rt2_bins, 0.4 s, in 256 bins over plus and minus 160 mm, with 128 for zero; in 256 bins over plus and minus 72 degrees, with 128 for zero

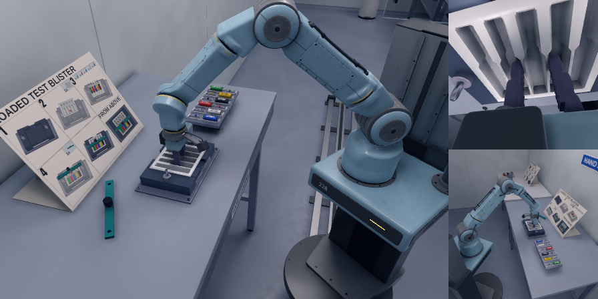R 503 -337 48, 0 0 -100, -81 -58 0, 27. Base. Camera 860 364 680, -48 -64 -61, -80 60 0

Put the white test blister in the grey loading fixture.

0 129 129 128 128 128 128 105 128 128 128
